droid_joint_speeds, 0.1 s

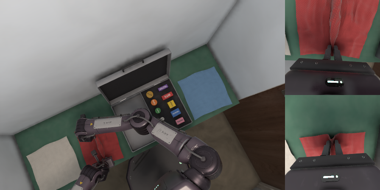R joints 61 -1 -86 45 -67 -33 156, 544 -2 815, 15 -8 -98, -45 -89 1, 15. L joints 74 29 -119 104 -48 -29 131, 375 83 815, 16 -8 -98, -46 -89 0, 10. Torso joints 827. Base. Camera 302 -159 2110, 11 -14 -98, -77 -64 0

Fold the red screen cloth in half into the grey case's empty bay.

[0.00, 0.00, 0.00, -0.01, 0.00, 0.00, -0.01, 1.00, 0.00, 0.00, 0.00, 0.00, 0.00, 0.00, 0.00, 0.96, 0.000, 0.000, 0.000, 0.00]
